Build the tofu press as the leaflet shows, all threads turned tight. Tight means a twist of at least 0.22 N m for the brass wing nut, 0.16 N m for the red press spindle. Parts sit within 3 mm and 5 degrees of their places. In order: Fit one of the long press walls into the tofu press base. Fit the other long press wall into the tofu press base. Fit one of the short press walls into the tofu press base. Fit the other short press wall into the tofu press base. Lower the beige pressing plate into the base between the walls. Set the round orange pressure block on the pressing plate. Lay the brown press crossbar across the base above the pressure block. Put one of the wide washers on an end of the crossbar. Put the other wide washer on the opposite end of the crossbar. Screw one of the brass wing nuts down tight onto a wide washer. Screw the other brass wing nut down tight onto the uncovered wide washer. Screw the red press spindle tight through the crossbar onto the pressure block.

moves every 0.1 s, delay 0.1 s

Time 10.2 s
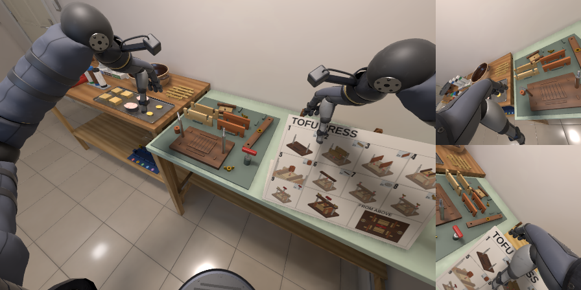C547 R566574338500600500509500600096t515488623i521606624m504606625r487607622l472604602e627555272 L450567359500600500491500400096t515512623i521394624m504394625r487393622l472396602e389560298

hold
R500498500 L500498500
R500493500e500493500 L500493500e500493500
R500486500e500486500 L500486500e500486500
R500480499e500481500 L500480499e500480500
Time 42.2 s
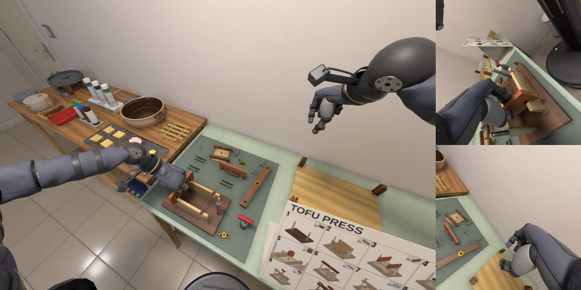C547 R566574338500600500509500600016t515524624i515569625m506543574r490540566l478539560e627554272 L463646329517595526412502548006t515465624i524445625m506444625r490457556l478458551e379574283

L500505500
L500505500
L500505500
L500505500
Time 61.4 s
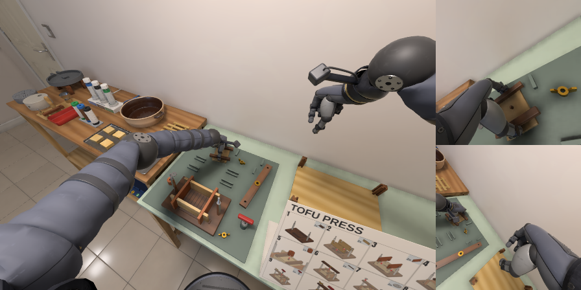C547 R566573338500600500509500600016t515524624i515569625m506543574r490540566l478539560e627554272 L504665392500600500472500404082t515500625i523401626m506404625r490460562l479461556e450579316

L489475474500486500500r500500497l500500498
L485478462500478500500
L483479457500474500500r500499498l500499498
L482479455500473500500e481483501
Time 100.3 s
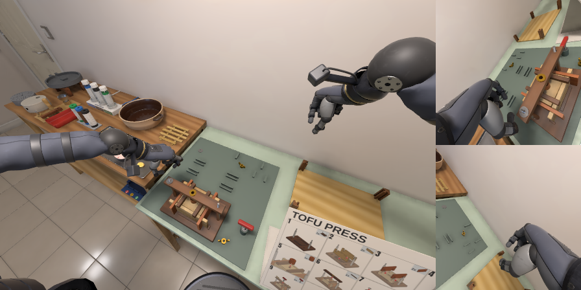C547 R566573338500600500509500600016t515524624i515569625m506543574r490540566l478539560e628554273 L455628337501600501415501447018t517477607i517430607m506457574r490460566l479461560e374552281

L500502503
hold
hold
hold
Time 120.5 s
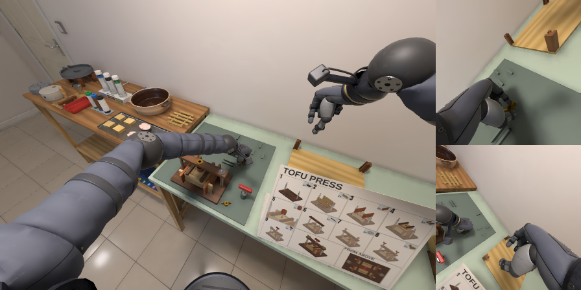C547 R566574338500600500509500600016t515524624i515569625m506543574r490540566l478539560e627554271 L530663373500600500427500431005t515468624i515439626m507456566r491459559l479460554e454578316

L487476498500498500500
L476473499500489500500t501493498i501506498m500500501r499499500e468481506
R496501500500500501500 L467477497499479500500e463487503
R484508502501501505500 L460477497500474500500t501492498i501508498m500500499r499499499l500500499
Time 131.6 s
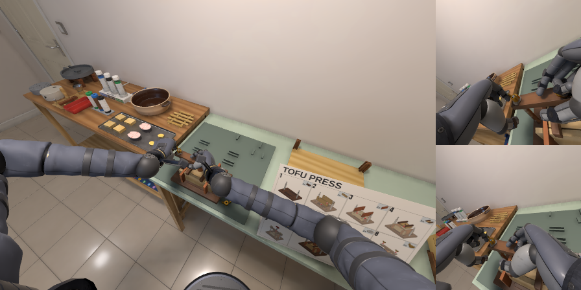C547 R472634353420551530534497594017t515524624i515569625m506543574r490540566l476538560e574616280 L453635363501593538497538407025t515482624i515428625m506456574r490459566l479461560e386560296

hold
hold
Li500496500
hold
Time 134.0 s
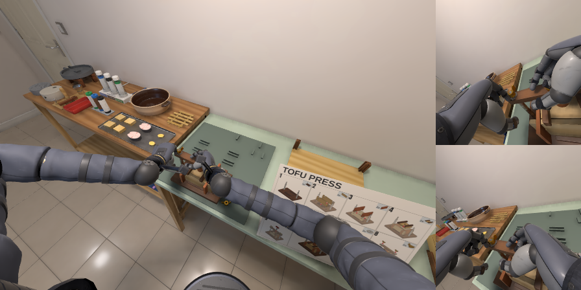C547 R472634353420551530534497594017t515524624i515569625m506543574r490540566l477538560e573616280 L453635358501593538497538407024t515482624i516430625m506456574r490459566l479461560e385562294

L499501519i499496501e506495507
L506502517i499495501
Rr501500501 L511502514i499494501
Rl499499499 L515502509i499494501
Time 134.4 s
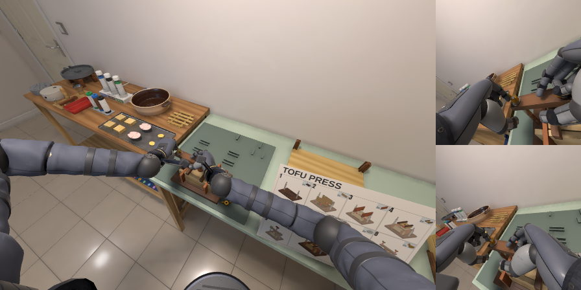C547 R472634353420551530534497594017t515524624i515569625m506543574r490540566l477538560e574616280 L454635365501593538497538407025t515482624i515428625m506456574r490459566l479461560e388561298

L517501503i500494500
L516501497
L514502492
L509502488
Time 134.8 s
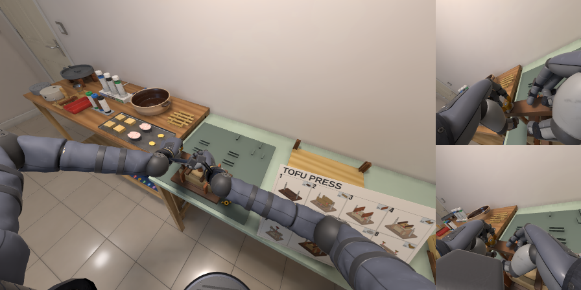C547 R472634353420551530534497594017t515524624i515569625m506543574r490540566l476538560e574616280 L460635363501593538498538407029t515482624i514420625m506456574r490459566l479461560e391562300

L504501486i501503500
L497501486i501504500e495498496
Rr501502502l499500500 L492502487i501506500
L487502491i501507500
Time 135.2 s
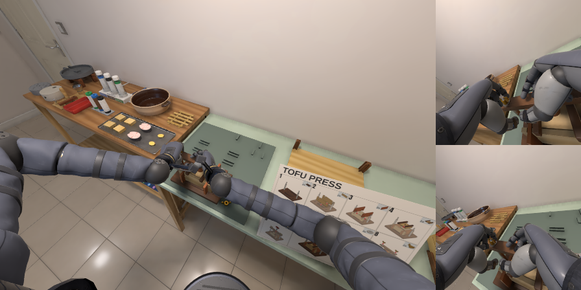C547 R472634353420551530534497594017t515524624i515569625m506543574r490540566l476538559e573616280 L461635358501593538497538407029t515482624i515419625m506456574r490459566l479461560e390562300

L484502497i500508500
Rl500501501 L482502503
Rr500501501 L483502509i499504499
L487501515
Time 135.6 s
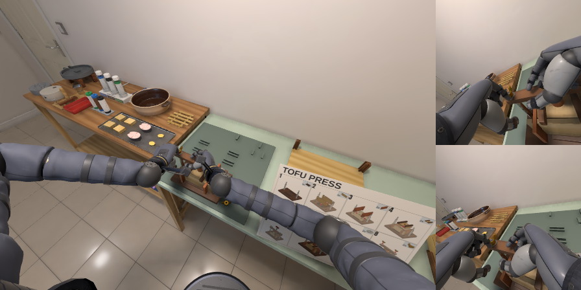C547 R471634353420551530534497594017t515524624i515569625m506543574r490541567l476538560e573616280 L455635356501593538497538407025t515482624i516428626m506456574r490459566l479461560e386562296

L492501518i499499500
Rl499500500 L499501519i499497500
L504501518497500500500i499495501e509493510
L508499516491500500500i499494501
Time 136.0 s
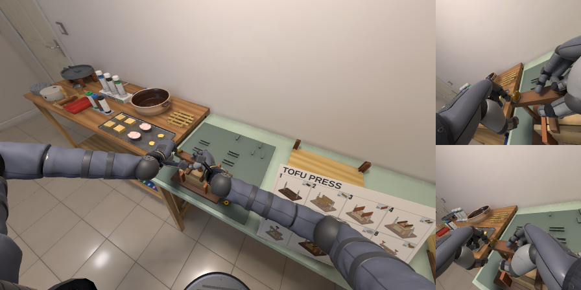C547 R472634353420551531534497594017t515524624i515569625m506543574r490541567l476538560e573616280 L453635362501593537497537407024t515482624i515430625m506456574r490459566l479461560e385561295

L510498513485500501500i499493501
L511497509483500501500i499494500
L509497505484500500500i500495500
Rr501500500 L505498503
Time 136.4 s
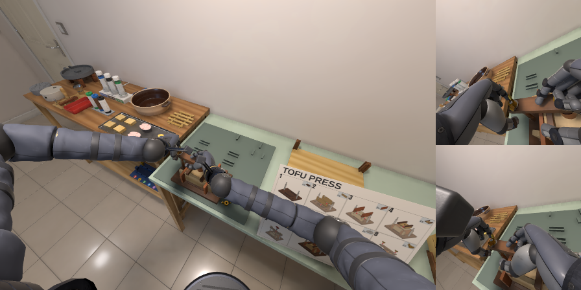C547 R472634353420551531534497594017t515524624i515569625m506543574r490541566l476538560e573616280 L456634365500598518497518402027t515482624i514424625m506456574r490459566l479461560e391555300

L502500502497500500500
Rl500499500 Li501500500
hold
Li501501500
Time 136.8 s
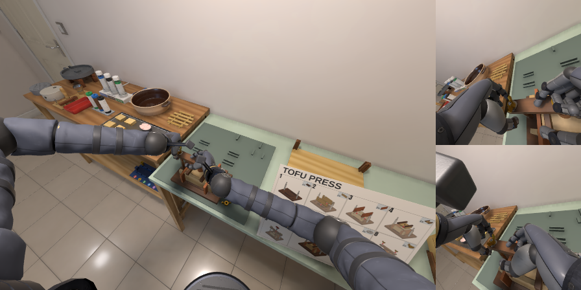C547 R472634353420551531534497594017t515524624i515569625m506543574r490540566l476538560e574616280 L457634365501599513498513401028t515482624i514422625m506456574r490459566l479461560e392553302

Li501502500
hold
Rl499501500 Li501502500
Li501502500
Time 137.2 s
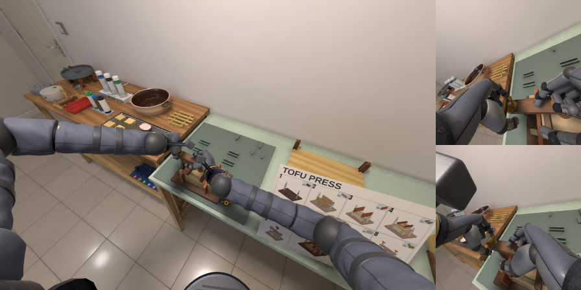C547 R472634353420551531534497594017t515524624i515569625m506543574r490540566l476537560e574616280 L457634365501599513498513401028t515482624i515423625m506456574r490459566l479461560e392553302

Rr500500501 L500501502499501500500t500498500i501503500
L500501504494504501500t500489500i500511500
L500500507488507502500t500489500i500512500
L501500507489509501500t500499500i500505500
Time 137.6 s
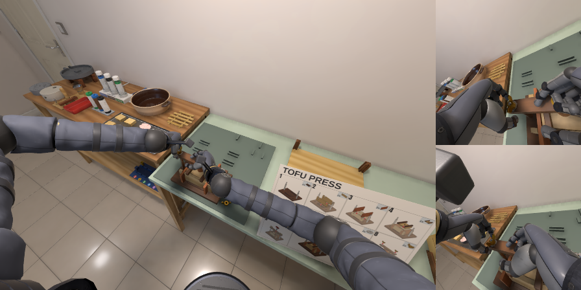C547 R472634353420551531534497594017t515524624i515569625m506543574r490540566l476538560e574616280 L457634366500600507494507400020t515477624i515427626m506456574r490459566l479461560e393552302

L500502506495509500500t501488497i502514497m500500499r500500498l500500499e502492501
Rr501501500 L500503504499508500500t502476492i504525491m500500497r500500497l500500497
Rl499500501 L500503503500505500500t504464486i506535485
L500502502500503500500t502474489m500500497r500500497
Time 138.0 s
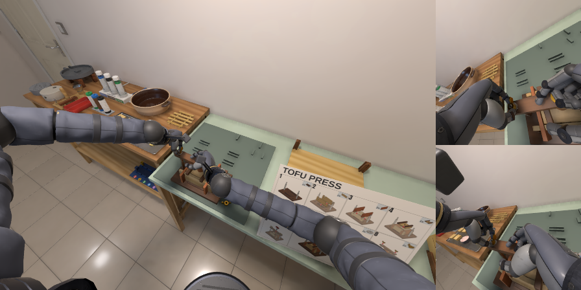C547 R472634353420551531534497594017t515524624i515569625m506543574r490540566l476538560e573616280 L457634367500600500482500402002t516464622i516437624m506457572r490460564l479461558e394548303

L500502502499503500500t502478491i505526489m500500497r500500497l501500498
Rl500500501 L500503502499504500500t502481492i504523491m500500497l501499498
L500503503500504500500t501484494i503519493m500500497r500500497l501499498e497505498
L500503503500505500500t501489496i503515495m500500497r500500497l500500498e497506498
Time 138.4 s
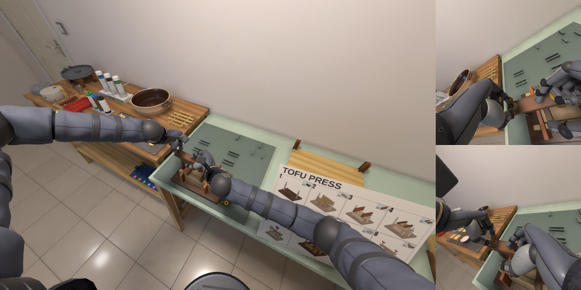C547 R472634353420551531534497594017t515524624i515569625m506543574r490540566l476538560e573616280 L457634367500600500477500403002t516464622i516438624m506456569r490460561l479460555e394547303

L501504504500508500500t501494498i501509497m500500497l500500498e497505498
L500503504500512500500t500498500i501505499m500500497r500499497l500500498e496502497
L500503503500516500500t500499500i500502500m500500497l500499498e495503496
L500504503499519500500i500501500m500499498
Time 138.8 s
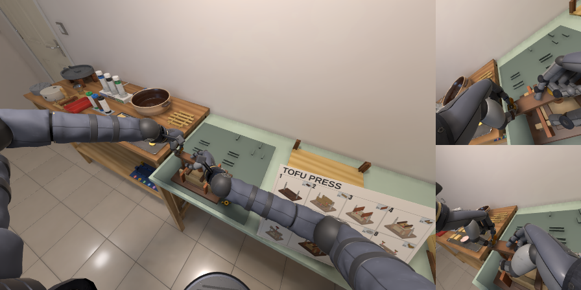C547 R472634353420551531534497594017t515524624i515569625m506543574r490540566l476538560e574616280 L457634368499600500464500407004t516466623i516438624m506456565r491459558l479460553e392549302

L500503502499520500500t499499500i500501500r499499499e498501498
Rl499500500 L500503502500519500500t499500500i501500500m500499501r499499500e497507498
L500502503500519499500t499498500i500503500m500500502r499499501l500500501
L500502502500515499500i500502500r500500502
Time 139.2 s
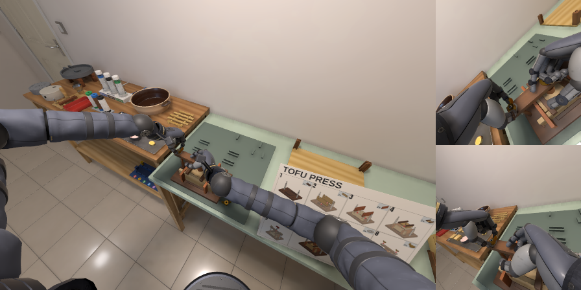C547 R472634353420551530534497594017t515524624i515569625m506543574r490540566l476538560e574616280 L457634368499600500439499421007t516468624i516437625m506455564r490458557l479459552e391549301

L500502502500510500500m500501502l500500502
Rl500501500 L500502502500507500500m500500502r500500502l500501502
L500503502500507500500t498498500i500501500m500500503r500500502
L500503502499507500500t498499500m500500503r500501502l501501502
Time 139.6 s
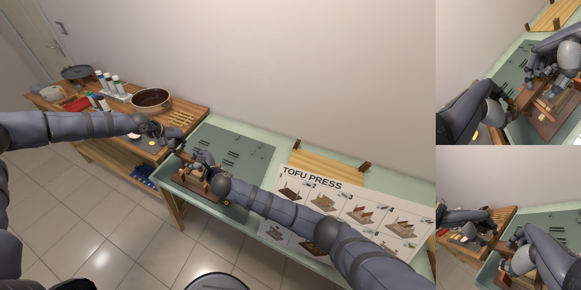C547 R472634353420551531534497594017t515524624i515569625m506543574r490540566l476538560e574616280 L457634368500600500428500431006t517468624i515438625m507456566r490458559l478460554e390551300

L500502502499507500500m500500503r500501502l501500502
L500503502500511500500m500500503r500501502l501500502
L500503502500516500500i500501500m500500503r500500502l500500502
L500503502499519500500r500500502
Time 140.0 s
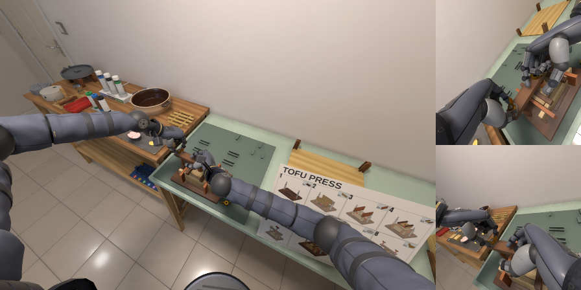C547 R472634353420551531534497594017t515524624i515569625m506543574r490540566l476539560e573616280 L457634368500600500417500444007t518468624i515437625m507456570r490459562l479460556e390556300

Rr501500500 L500503502499519500500t497501500i500500499m500500502r500500502
L500503501500515500500l500501501
L500503501500510500500
Rl500499500 L500502501500508500500t497501500
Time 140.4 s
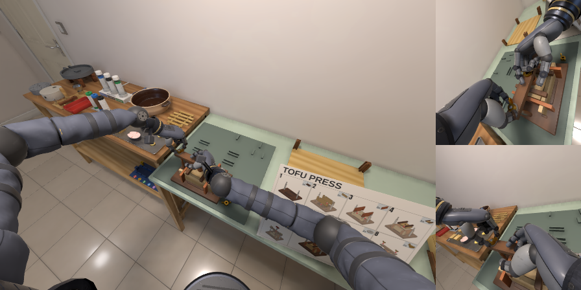C547 R472634353420551531534497594017t515524624i515569625m506543574r490540566l476538560e573616280 L457634368500600501408500462008t518469624i515436625m507456572r490459564l478461558e391560301

Rr501500501 L500502502499507500500t497500499i500502500
L501502502499507500500t497498499i501503500m500500499r500500499
Rl499500501 L501502501500507500500t497497499i501505499m500500498r500500498l501499498
L500502501500507500500t497495499i501506499m500500497r500500497
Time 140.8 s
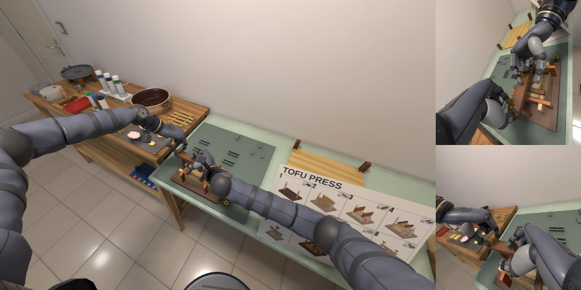C547 R472634353420551530534497594017t515524624i515569625m506543574r490540566l477538560e573616280 L457634368500600500404500472008t519469624i515437625m507456571r490459563l478461558e393562302

L500502501499507500500t497496499i501505499m500500497r500500497l501499497e505499504
L500502501499507500500t496497499i500504499m500500497
L500502501500507501500t496496499r500499498
L500502501500507501500t496497500i501503500r500499500
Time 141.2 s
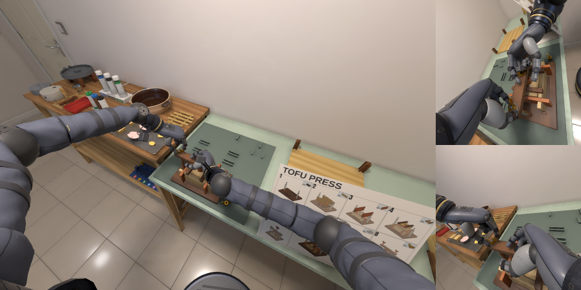C547 R472634353420551531534497594017t515524624i515569625m506543574r490540566l476538560e573616280 L457634368500600500402500480007t520469624i515437625m507456568r490459561l479460555e394562303

Rl500501500 L500502501500507500500m499500501r500500501l500500501
L500502501499511500500t495498500i500502500m499500502r500500502
Rr501501500 L500503502499516500500m500500503l500500502
L500503502500515500500m500500503r500500502
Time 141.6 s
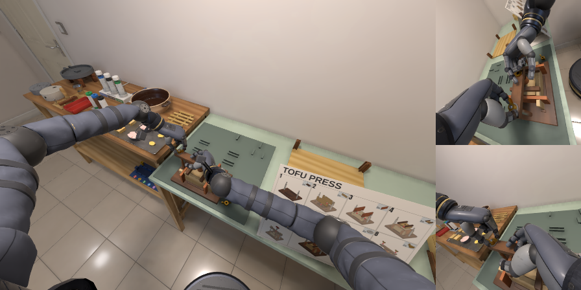C547 R472634353420551531534497594017t515524624i515569625m506543574r490540566l476538560e574616280 L457634368500600500400500494007t520468625i515436626m506456569r490459562l479460556e396563304

Rr500501500 L500503501500511500500l500501502
L500503501499508501500m500500502r500501502
L500503501499507501500
Rl499500501 L500503501500507500500
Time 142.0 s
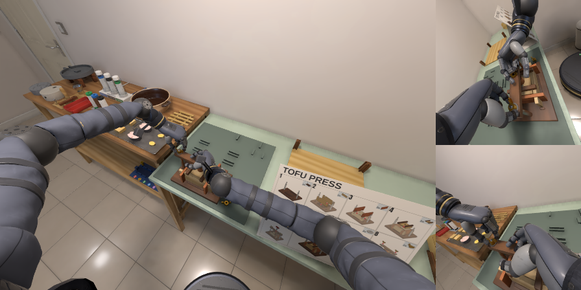C547 R472634353420551531534497594017t515524624i515569625m506543574r490540566l477538560e573616280 L457634368500600500400500509007t521469625i515436626m506457572r490460564l478461558e400565307

L500503501500508500500t494499500
L500503501499512501500m500500501
L500503501499516501500l501500501
L500503502500518500500
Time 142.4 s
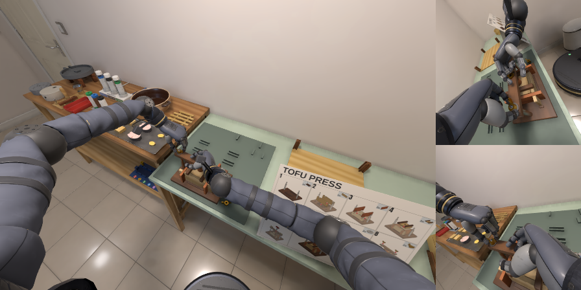C547 R472634353420551531534497594017t515524624i515569625m506543574r490540566l476538560e574616280 L458634369500600500402500522008t522469625i515436626m507457572r490460564l478461558e403566309

L500503501500517500500t493501499i500500499r500500501e518500510
L500503501499515501500t492498499i500502499
Rl499500500 L500503501499514501500
L499502501500511500500t491501500i500501500
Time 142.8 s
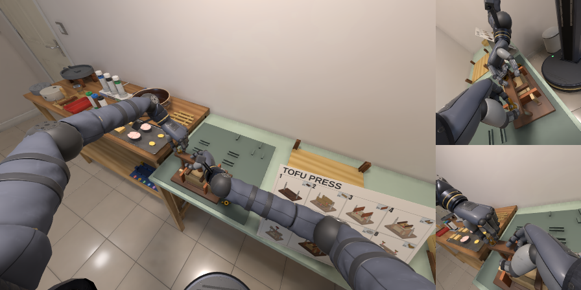C547 R472634353420551531534497594017t515524624i515569625m506543574r490540566l476538560e573616280 L458634369500600500410500543008t524469624i515436625m507457573r490460565l479461559e410566312

Rr501501501 L499502501500509500500
L499502501499506501500
hold
Lt490498500i500502500
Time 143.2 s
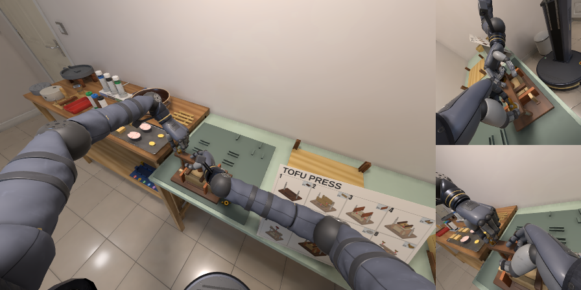C547 R472634353420551531534497594017t515524624i515569625m506543574r490540566l476538560e573616280 L458634369500600500414500551008t525469624i515436625m507456573r490460565l479461559e414567314

Rr501500501 L499502501500502500500
hold
Lt493499500
L499503500499495501500t492501500i500501500
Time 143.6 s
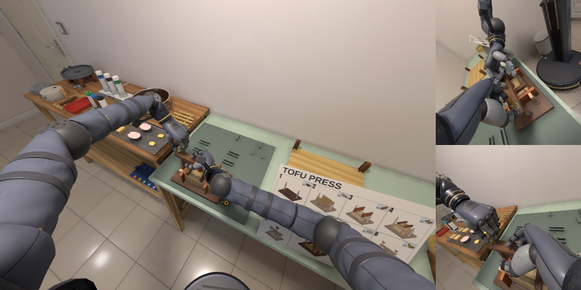C547 R472634353420551531534497594017t515524624i515569625m506543574r490540566l476538560e573616280 L458634369500600501414500551008t525468625i515435626m507457573r490460565l479461559e414567314

L498503500499487501500t492505500i500497500m500500501
L497503500500482500500t491508500i500493500r500500501l500500501
R500512501 L498503500500480500500t492508500
R500507501 L498502501500480500500t492508500i500494500e478495489
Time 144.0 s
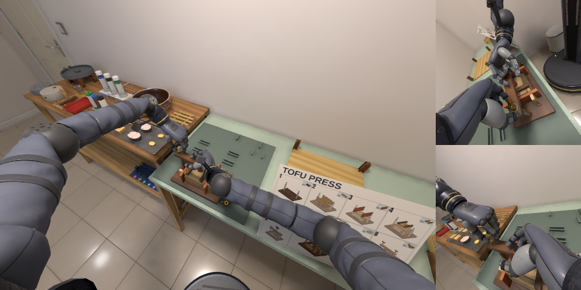C547 R472634353420551531534497594017t515524624i515569625m506543574r490540566l476538560e573616280 L457634368500600500406500533015t519474625i515432626m507456574r490460566l479461559e408567311

R500501501 L499501502500480500500i500496499
R500493501r501501500 L500491501498485499500t499501500i500499500
R501485500499500502500 L502480498496491498500t501500500i500499500
R508482494498500496500l502500500e510488509 L504478495492491496500t502505500i500495500
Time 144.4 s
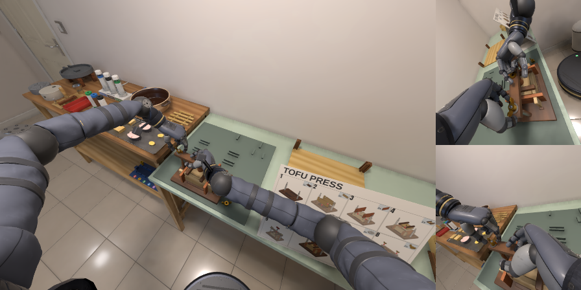C547 R472632352419551530534499594017t515524624i515569625m506543574r491541567l475538560e574616279 L457632367501600498400501509022t514479625i515427625m507456574r490460566l479461560e400564306

R517485487496499488500r500499500l503501500e516481514 L505485491486486494500
R525490480493499481500r499499500e519478515 L505490491482483492500
R529494476491499477500e517477515 L505493491481483492500
R530496474491499474500l501500500e513477516 L505493490481483492500
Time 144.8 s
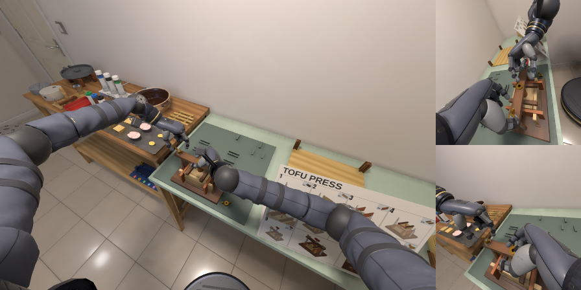C547 R480627346431568525534499594017t515524624i515569625m506543574r491540567l478539560e579609285 L460625363513597479401510487029t515484625i515423625m507456574r490460566l479461560e398564305

R531497474491498473500e508477516 L505492489482483492500
R531497474490498473500e504479515 L505492488482482491500
R531497474490499473500e499480514 L505492488482482491500e486509489
R528501476490499473500e494483514 L505493488481483492500e486514486
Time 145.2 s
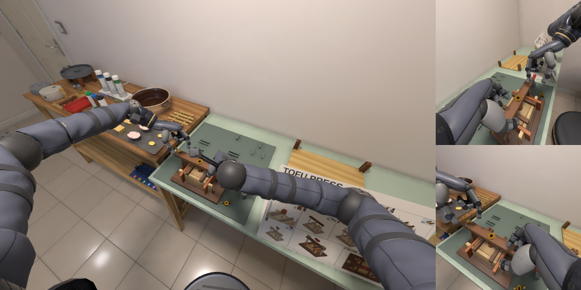C547 R495626335462591514532499595017t515524624i515569625m506543574r490540567l479539560e584600291 L463621358533585459410514458029t515484625i515423625m507456574r490460566l479461560e394565301

R525506478490498473500e490486513 L505492488481483492500e486516484
R521517481492499478500e493494507 L505493488482483492500e485516481
R518527484495499484500 L505493488482483491500e485515480
R513539489497500491500 L506493487481482491500e485512479
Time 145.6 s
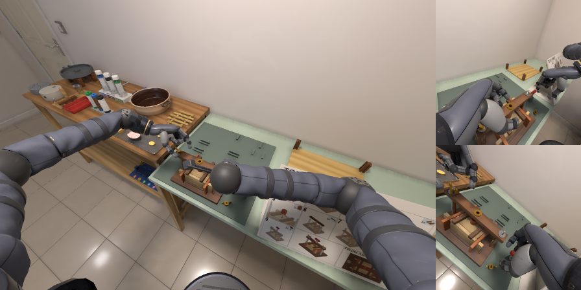C547 R506631326495600502530500595017t515524624i515569625m506543574r490540567l479539560e582595295 L466617352554567449426510434029t515484625i515423625m507456574r490460566l479461560e388571294

R508547494 L506492487482483492500e485510478
R503549498 L504495491488489495500e490507485
R501546500 L501499496495495498500
R500539500 L500500500
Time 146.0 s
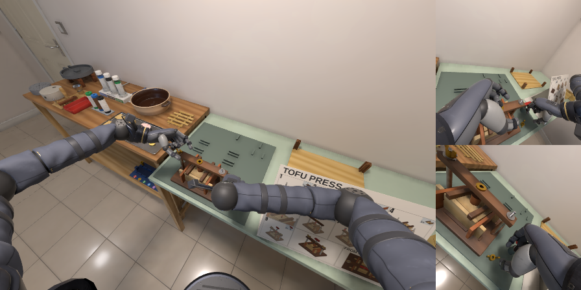C547 R509651324500600500530500595017t515524624i515569625m506543574r490540567l479539560e582601291 L469614348570550449441500419029t515484625i515423625m507456574r490460566l479461560e382576287

R500531500500499500500
R500518500
R500507499500500500500
hold
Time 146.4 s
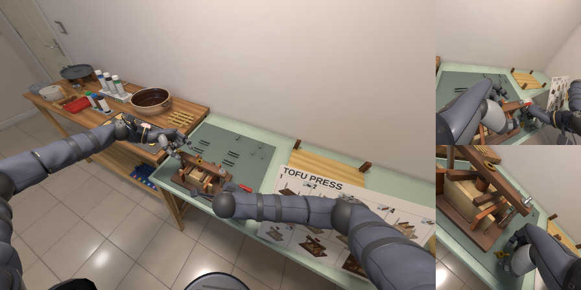C547 R509662324500600500529500596017t515524624i515569625m506543574r490540567l479539560e582606287 L469614348570550449442500419029t515484625i515423625m507456574r490460566l479461560e382576286

hold
hold
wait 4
L501499499
L501499498
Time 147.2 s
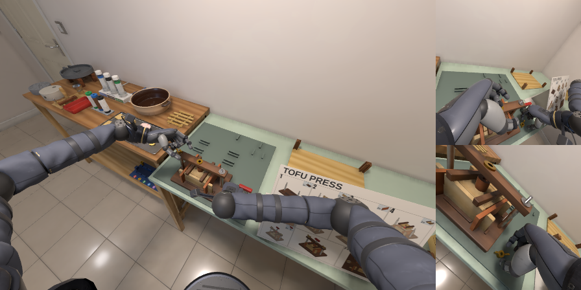C547 R509662323500600500530500596017t515524624i515569625m506543574r490540567l479539560e582606287 L469614348570550449441500419029t515484625i515423625m507456574r490460566l479461560e382576286

L500499498
hold
hold
hold
R500507501
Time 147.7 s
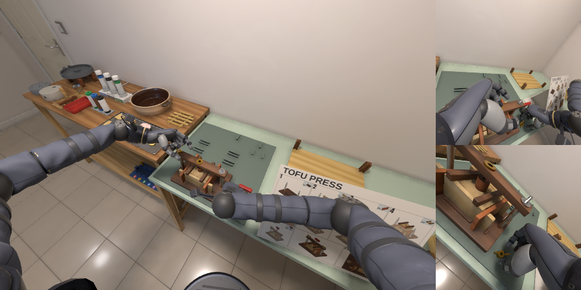C547 R509662324500600500530500596017t515524624i515569625m506543574r490540567l479539560e582606287 L469614347570550449441500419029t515484625i515423625m507456574r490460566l479461560e382575286

R501514501500499500500t500503500i500495500
R501515500t500504500e499502498
R501512500i500494500e499501499
R500507500t500504500i501494500
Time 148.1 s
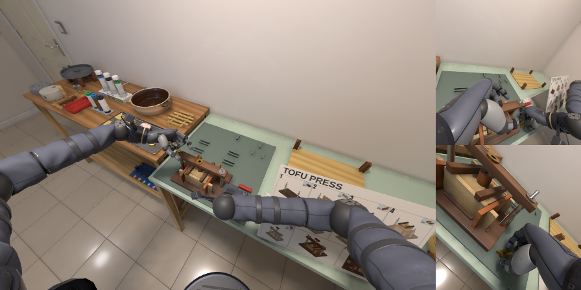C547 R510667324500600500529500596013t515526624i515565626m506543574r490540567l479539560e582607286 L469614347570550449441500419029t515484625i515423625m507456574r490460566l479461560e382575285

Rt500503500i501494500
Rt500503500i501494500
Rt499503500i500494500
Rt500502500i500497499r500500499
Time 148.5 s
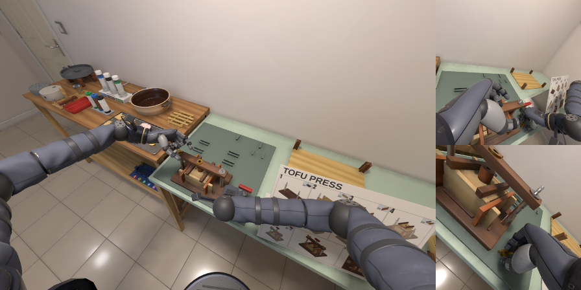C547 R510668324500600500529500596007t515530624i516560626m506543574r490540567l479539560e581607286 L469614347570550449441500419029t515484625i515423625m507456574r490460566l479461560e382576285

R500501500t501506498i501494497m500500498r500500498l500500498
R500501500t502511497i502490496m500500497r500500497l501500497
Rt501512496i502490496m500500497r500500497
R500497500i502489497m500500497r500500497l501501497 L502501500
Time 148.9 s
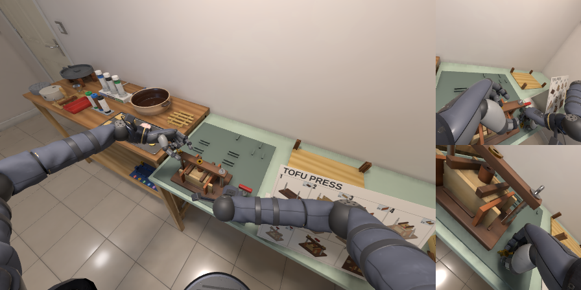C547 R510669324500600500529500596005t515530624i516558625m506543573r490540565l479539558e581607286 L469614347570550449441500419029t515484625i515423625m507456574r490460566l479461560e382576285

R500484500t501511497m500500497r500500497 L511508499
R500468500m500500497r500500497l501500498 L521516498
R500455500i501489496m500500497r500500497l500500498e504485512 L527520497
R500448501e503481515 L527521497
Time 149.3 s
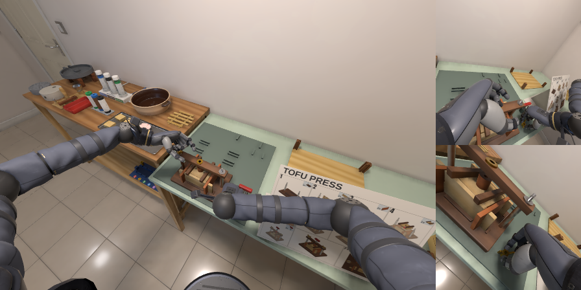C547 R509662324500600500529500596004t515531624i517558626m507544569r490540561l479540555e582606287 L473617347570550449441500419029t515484625i515423625m507456574r490460566l479461560e384578287

R499446504m500500497r500501497l500500498e500480515 L523519497
R498448508500498500500e499479515 L517518498
R497461509500489500500m500500497l500501498e506478512 L509517499
R497475510500478499500r499501498 L503515499
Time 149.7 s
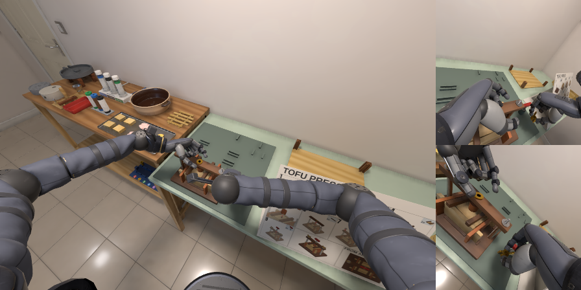C547 R509639326500600500528500596005t515531624i516558625m507544566r491541558l479539553e583597293 L483626346570550449441500419029t515484625i515423625m507456574r490460566l479461560e389583290

R497483512500473500500 L500513500
R497486513500471500500m500501498l500501499 L500512500
R496489514500470500500r500502499 L500510500
R496491515500470500500 L500509500e504510497
